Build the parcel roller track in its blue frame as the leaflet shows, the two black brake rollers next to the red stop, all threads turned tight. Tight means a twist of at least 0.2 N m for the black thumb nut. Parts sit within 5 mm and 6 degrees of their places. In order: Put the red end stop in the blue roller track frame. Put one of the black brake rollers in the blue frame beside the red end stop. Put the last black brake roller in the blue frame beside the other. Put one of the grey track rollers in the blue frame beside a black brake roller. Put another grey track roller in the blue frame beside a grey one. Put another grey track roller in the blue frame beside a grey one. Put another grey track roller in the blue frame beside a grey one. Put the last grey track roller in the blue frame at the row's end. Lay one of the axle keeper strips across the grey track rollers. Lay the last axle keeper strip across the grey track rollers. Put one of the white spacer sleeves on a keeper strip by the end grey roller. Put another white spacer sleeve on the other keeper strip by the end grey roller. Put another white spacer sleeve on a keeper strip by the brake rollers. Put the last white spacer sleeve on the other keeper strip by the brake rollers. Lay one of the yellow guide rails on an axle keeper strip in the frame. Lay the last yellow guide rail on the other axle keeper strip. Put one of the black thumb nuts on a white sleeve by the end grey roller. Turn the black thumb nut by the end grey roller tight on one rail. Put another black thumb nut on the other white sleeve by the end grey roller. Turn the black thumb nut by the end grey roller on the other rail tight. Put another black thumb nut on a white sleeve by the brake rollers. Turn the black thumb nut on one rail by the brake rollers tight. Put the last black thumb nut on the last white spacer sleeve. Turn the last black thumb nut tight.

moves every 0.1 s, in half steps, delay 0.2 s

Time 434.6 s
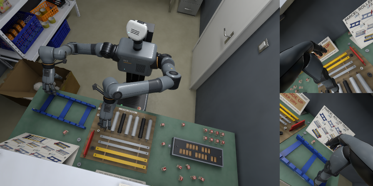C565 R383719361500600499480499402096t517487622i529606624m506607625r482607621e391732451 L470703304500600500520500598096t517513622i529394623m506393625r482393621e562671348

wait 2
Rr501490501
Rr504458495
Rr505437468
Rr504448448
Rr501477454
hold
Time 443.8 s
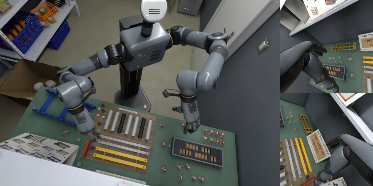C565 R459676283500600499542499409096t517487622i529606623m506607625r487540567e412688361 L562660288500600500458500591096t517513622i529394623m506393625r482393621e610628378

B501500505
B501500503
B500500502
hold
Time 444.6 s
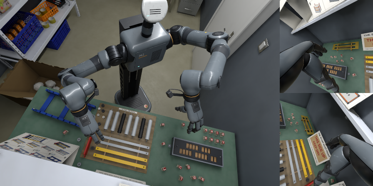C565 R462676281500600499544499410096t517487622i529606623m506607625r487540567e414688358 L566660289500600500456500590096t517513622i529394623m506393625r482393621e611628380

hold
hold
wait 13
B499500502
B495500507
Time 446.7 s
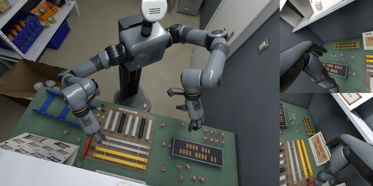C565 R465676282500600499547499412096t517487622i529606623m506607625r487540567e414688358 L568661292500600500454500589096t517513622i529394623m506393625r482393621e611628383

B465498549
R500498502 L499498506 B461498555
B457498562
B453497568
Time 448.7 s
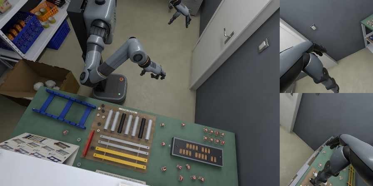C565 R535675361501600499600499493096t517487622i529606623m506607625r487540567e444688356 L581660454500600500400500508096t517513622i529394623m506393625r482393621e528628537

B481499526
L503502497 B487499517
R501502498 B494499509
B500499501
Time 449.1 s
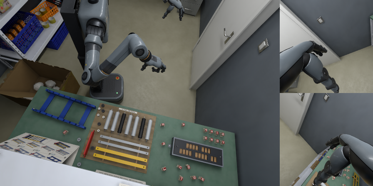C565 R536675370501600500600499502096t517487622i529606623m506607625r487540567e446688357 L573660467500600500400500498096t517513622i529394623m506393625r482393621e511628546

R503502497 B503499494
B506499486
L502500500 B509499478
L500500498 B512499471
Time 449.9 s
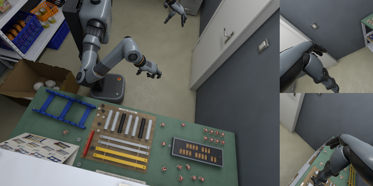C565 R528675358501600500600499491096t517487622i529606623m506607625r487540567e439689356 L575660450500600500400500509096t517513622i529394623m506393625r482393621e520628538

B523498440
B525498436
R498500500 L498500499 B527498430
B528498426
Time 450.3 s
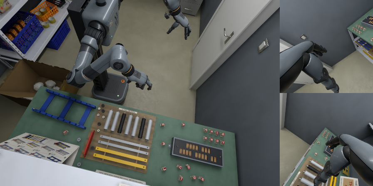C565 R513675341501600500596499473096t517487622i529606623m506607625r487540567e425689356 L577660423500600500404500527096t517513622i529394623m506393625r482393621e537628520

B528497424
B529497422
R498500499 B530497421
B530497422
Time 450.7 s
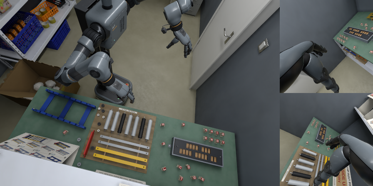C565 R489675324500600499587499451096t517487622i529606623m506607625r487540567e408689359 L571660388500600500413500549096t517513622i529394623m506393625r482393621e555628493

B530497421
B530497423
B529498425
B528498427
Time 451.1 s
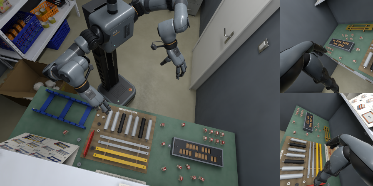C565 R460676312500600499572499431096t517487622i529606623m506607625r487540567e391689366 L555660354500600500428500569096t517513622i529394623m506393625r482393621e566628459

B526498430
B525498433
B523498438
L500498502 B522498443
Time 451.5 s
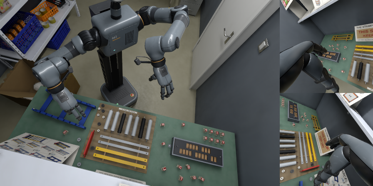C565 R432676308500600499555499416096t517487622i529606623m506607625r487540567e377689377 L534661327500600500446500584096t517513622i529394623m506393625r482393621e569628426

B520498449
B517499456
R502500501 B514499462
B512499467
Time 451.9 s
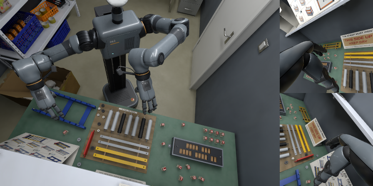C565 R410676309500600499539499408096t517487622i529606623m506607625r487540567e368689387 L514660310500600500462500592096t517513622i529394623m506393625r482393621e566628400

L503498505 B510499473
R500498502 B507499481
R502498500 B503499489
R504498501
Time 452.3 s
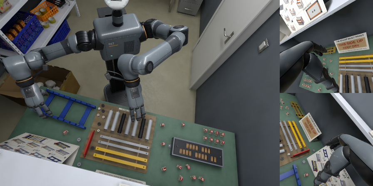C565 R399676311500600499530499405096t517487622i529606623m506607625r487540567e364689394 L503660303500600500470500595096t517513622i529394623m506393625r482393621e562628386

hold
hold
hold
hold
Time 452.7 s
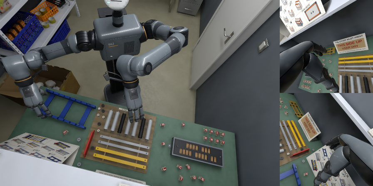C565 R399675311500600499530499404096t517487622i529606623m506607625r487540567e363689394 L502660302500600500471500596096t517513622i529394623m506393625r482393621e562628384

hold
L502500500
hold
hold
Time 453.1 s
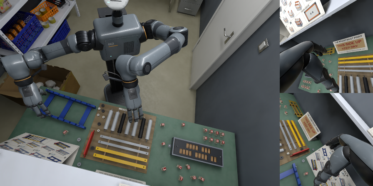C565 R398676311500600499529499404096t517487622i529606623m506607625r487540567e363689395 L502660302500600500471500596096t517513622i529394623m506393625r482393621e561628384

hold
R505514495500494500500t500504501i500497501m500496500 L513506509500498500500 B500500500
R513532487500488500500t500509502i499491501m500491500 L525512519
R523554478500482500500t500511501i499489501m500488500 L545522532500496500500
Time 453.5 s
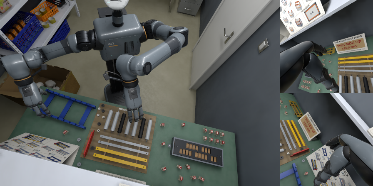C565 R398676312500600499529499404096t517487622i529606624m506607625r487540567e363689395 L502660302500600500471500596096t517513622i529394623m506393625r482393621e561628384

R532572472500474500500t500512501i499488500m500488500 L562530545500492500500
R537584466500470500500t500512500i499489500m500488500 L574534552500490500500
R539588464500468500500t500512500i499489500m500488500 L577536555502492500500
R539590464498466499500t500512500i499488500m500488500 L577538555502492500500
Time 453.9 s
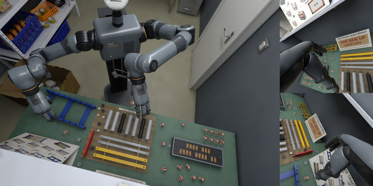C565 R403689306500600500544500410075t517501624i528592625m506593625r487540567e364692395 L512666310500600499467501594096t517513622i529394623m506393625r482393621e572628389

R538592462498466499500t500512500i499489500m500488500 L575536556502492500500
R538594462500466498500t500510500i499488500m500488500 L575536556502492500500
R539592464500466500500t500509500i499488500m500488500 L575536556502490501500
R539592464498466500500t500509500i499492500m500489500 L578536557502490501500
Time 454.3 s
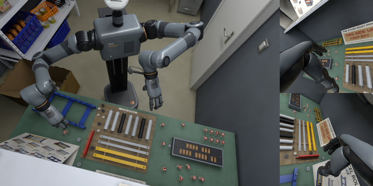C565 R412708298500600500565500424046t517515624i526578625m506578625r487540567e366696392 L529674322500600499462501592096t517513622i529394623m506393625r482393621e587631401

R538590462498468499500t500509500i499494500m500495500 L578536557502492500500
R538592462498468499500t500502499i500497499m500498499 L578536557502492500500
R538592462498466500500t501515496i499490497m500492497r500500498 L575536556502490500500e533516585
R538592462498466500500t500503500i500499500m500498500r500500501 L575538556502490500500e525516588
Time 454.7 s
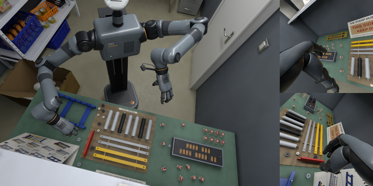C565 R420728289500600500582500442025t517526624i525567625m506567625r487540567e370700385 L546682334500600500456500590096t517513622i529394623m506393625r482393621e599636417

R538590462498468499500t501510498i500496499m500496499r500500499 L575536556500492500500e518518592
R533590467500470500500t499495502i500504502m500503502r500500501 L577538555500492500500
R528588473498474500500t499496501i500502501 L578536557502492500500
R522586478498482500500i500503501 L578536557502490500500
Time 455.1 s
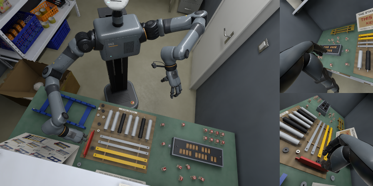C565 R427748281501600500593499464012t518534622i525562624m506562623r487540566e380706374 L562690346500600499450501586096t517513622i529394623m506393625r482393621e605640436

R513580487498490500500m500501500 L576536558500490500500
R507564494498494500500 L576538558500492500500
R501544498 L575536556502492500500
R500522500 L576536558502490500500
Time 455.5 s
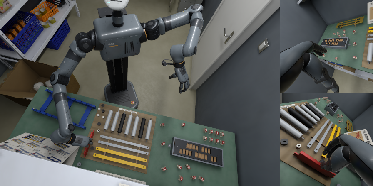C565 R432766277500600500597500476020t517529623i525565625m506565625r487540567e390711367 L579698358500600500444500583096t517513622i529394623m506393625r482393621e605645457

L576536558500490500500
L575536556500492500500e464514572
L575536556500492500500e465516560
L572536552500492498500e467512549
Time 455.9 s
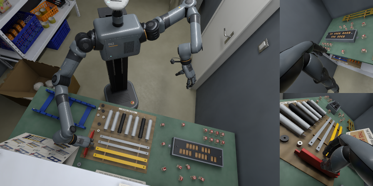C565 R432771277500600499597500477020t517529623i525565625m506565625r487540567e392713366 L596706370500600500439500579096t517513622i529394623m506393625r482393621e598647475

L568532550500492498500
L552524537500494500500
L535516525500494500500
L515508513
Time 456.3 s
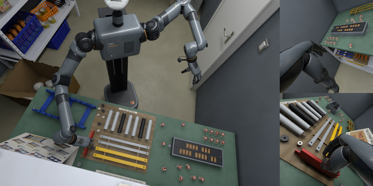C565 R432771277500600499597500476020t517529623i525565625m506565625r487540567e392713366 L611713381500600500434500575096t517513622i529394623m506393625r482393621e591650487

hold
L500500500
hold
R500502500
R497510497
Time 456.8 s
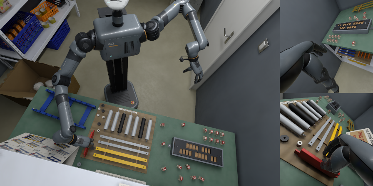C565 R432771277500600499597500476020t517529623i525565625m506565625r487540567e392713366 L614714383500600500433500574096t517513622i529394623m506393625r482393621e589649489

R494520493502500500500
R494528491
R499530494
R500528498
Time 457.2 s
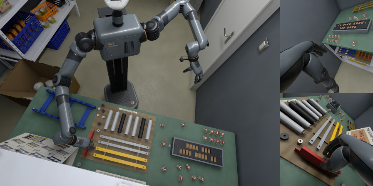C565 R431774276500600500597500476020t517529623i525565625m506565625r487540567e393713365 L614714383500600500433500574096t517513622i529394623m506393625r482393621e589649489

R500522500
R500514500
hold
hold
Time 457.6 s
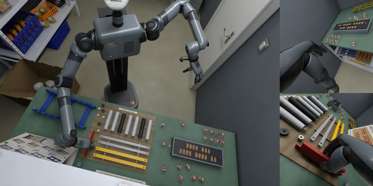C565 R431779275501600500597499476020t517529623i525565625m506565625r487540567e396714364 L614714383500600500433500574096t517513622i529394623m506393625r482393621e589649489

hold
Rt500505500i499494500m500495500
hold
Rt500505500i499494500m500495500
Rt500504500i499494500m500495500
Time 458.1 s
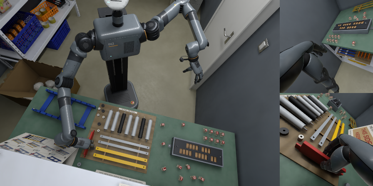C565 R431779275500600500597500476015t516531624i525562625m506563625r487540567e397715364 L614714383500600500433500574096t517513622i529394623m506393625r482393621e589649489

Rt500504500i499494500m500495500
Rt500499500i500499499m500497500
Rt501507498i500496498m500498498r500500499
Rt502513495i500494497m500496497r500500497
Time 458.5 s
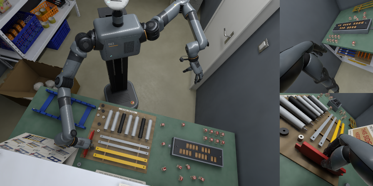C565 R431779275501600500597500476008t516533624i524557626m506558625r487540567e397715364 L614714383500600500433500574096t517513622i529394623m506393625r482393621e589649489

Rt502518494i499492497m500494497
Rm500494497r500500497
R500490502t502515495i499491497r500500497
R500474502r500500497
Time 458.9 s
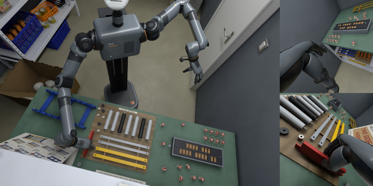C565 R431780275500600500597500476006t517535623i524557625m506558624r487540564e397715364 L614714383500600500433500574096t517513622i529394623m506393625r482393621e589649489

R499450502r500500497
R498426509
R495410522r500501497
R491408541e442474534
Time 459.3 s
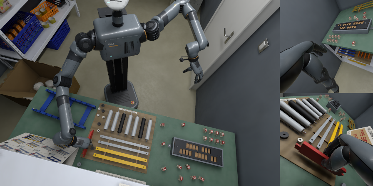C565 R431772276500600500597500476006t516535623i524557625m506558624r487540560e394714365 L614715383500600500433500574096t517513622i529394623m506393625r482393621e589649489

R486420563502502500500
R480438581r500501499
R477458594502502500500
R475478601
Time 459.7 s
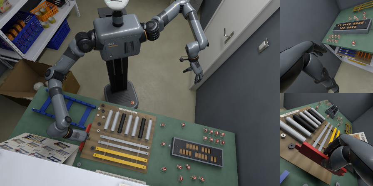C565 R428754286500600500597500476006t516535623i524557625m506558624r487541558e383709373 L614715383500600500433500574096t517513622i529394623m506393625r482393621e589649489

R472492604501502498500
R465496603501504498500
R456498599500504500500
R446500593
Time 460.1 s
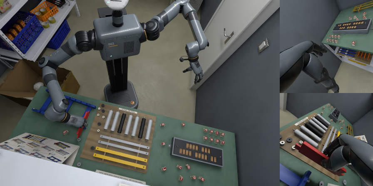C565 R423750307500600499597500474006t516535623i524557625m506558624r487542557e370705392 L614715383500600500433500574096t517513622i529394623m506393625r482393621e589649489

R434502584500502500500
R423502574
R415500566500502500500
R406500556500502500500
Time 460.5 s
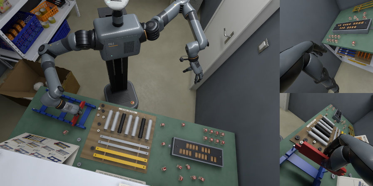C565 R411750327500600498596500472006t516535623i524557625m506558624r487542557e365703414 L614714383500600500433500574096t517513622i529394623m506393625r482393621e589649489

R400502547500502500500
R396502539500502502500
R395502536499502502500
R395500534498502500500
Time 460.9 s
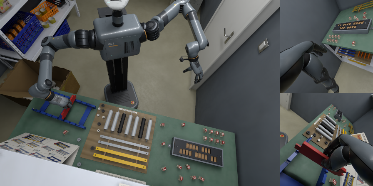C565 R391750338500600497596499471006t516535623i524557625m506558624r487542557e366702431 L614714383500600500433500574096t517513622i529394623m506393625r482393621e589649489

R395500534
R397500533499502502500
R397502533
R397502533499502502500
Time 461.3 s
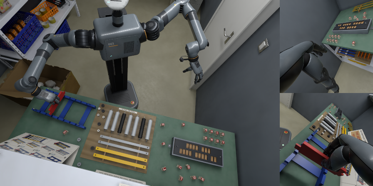C565 R369750346499600495595499470006t516535623i524557625m506558624r487542557e367701437 L614714383500600500433500574096t517513622i529394623m506393625r482393621e589649489

R397500533e492486494
R397498533498502500500e489482488
R401506532
R407518531499502502500
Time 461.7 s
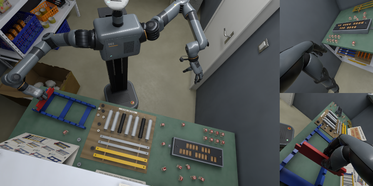C565 R347750353499600494595499469006t516535623i524557625m506558624r487542557e367699437 L614714383500600500433500574096t517513622i529394623m506393625r482393621e589649489

R424536525
R445554519
R465560510
R484548504
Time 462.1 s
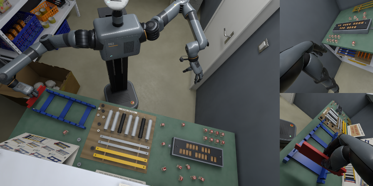C565 R329756359499600492595499468006t516535623i524557625m506558624r487542557e365698432 L614714383500600500433500574096t517513622i529394623m506393625r482393621e589649489

R496530501
R500514502
hold
hold
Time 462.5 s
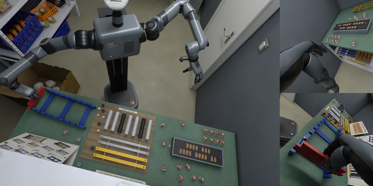C565 R325765360498600493595499468006t516535623i524557625m506558624r487542557e365701427 L614714383500600500433500574096t517513622i529394623m506393625r482393621e589649489

hold
hold
R504508499500500498500
R506516501499500496500
R506516501
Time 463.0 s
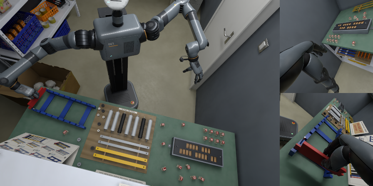C565 R325765360498600493595499468006t516535623i524557625m506558624r487542557e365701427 L614714383500600500433500574096t517513622i529394623m506393625r482393621e589649489

R502512500
R501512504502500500500
R501512506 L500500500
R503510503504502499500
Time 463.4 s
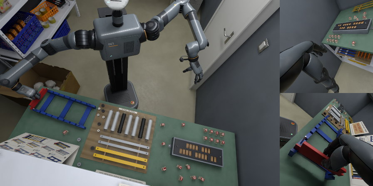C565 R326768360500600492595498468006t516535623i524557625m506558624r487542557e366703426 L614714383500600500433500574096t517513622i529394623m506393625r482393621e589649489

R500512500506502499500
R499516496506500499500
R498520492507498496500
R497520495508500498500
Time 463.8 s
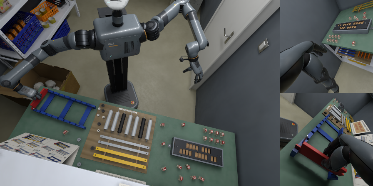C565 R327771361501600495594498467006t516535623i524557625m506558624r487542557e366704424 L614714383500600500433500574096t517513622i529394623m506393625r482393621e589649489

R497518497
R500512498502500500500
R500506498
hold
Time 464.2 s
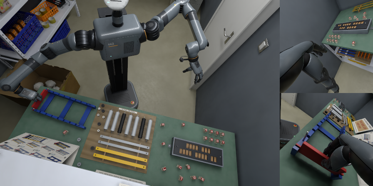C565 R326776360502600500594498467006t516535623i524557625m506558624r487542557e366705418 L614714383500600500433500574096t517513622i529394623m506393625r482393621e589649489

hold
Rt501511496i499493497m500496498r500501499
Rt500504499i500498499m500498499r500500499
Rt500499500i500501500m500501500r500499500
Rt500499500i500501500m500501500r500499501
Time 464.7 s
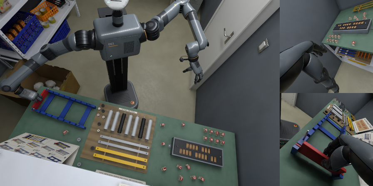C565 R326776360503600500594497467006t516535623i524557625m506558624r486543557e366705417 L614714383500600500433500574096t517513622i529394623m506393625r482393621e589649489

Rt500498500i500502500m500502500
Rt500498500i500502500m500502500
Rt500494500i501507500m500506500r500500501
Rt500489500i501512500m500511500r500499505
Ri501511500m500511500r500499505
Rr500499506
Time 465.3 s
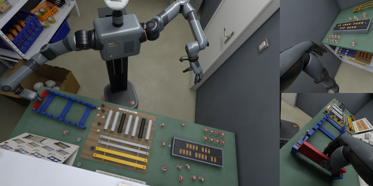C565 R326776359503600500594497467014t516531623i525561625m506562624r487542558e366705417 L614714383500600500433500574096t517513622i529394623m506393625r482393621e589649489

Rr500500505
Rt501499500
R500498500r500500502
R502484501
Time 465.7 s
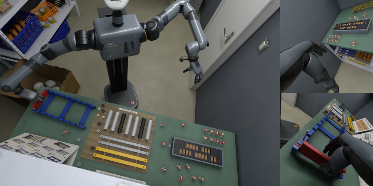C565 R326776360503600500594497467034t516522623i526572625m506572624r487540565e366705417 L614714383500600500433500574096t517513622i529394623m506393625r482393621e589649489

R506470499
R529460493e495486538
R558460486
R584476480500498498500
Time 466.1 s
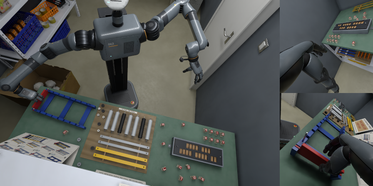C565 R327773359502600500594498467035t517521623i526572625m506572624r487540566e365704419 L614714383500600500433500574096t517513622i529394623m506393625r482393621e589649489

R599492476
R603500473499500496500
R602500471499500496500
R603502473499498496500e511510522
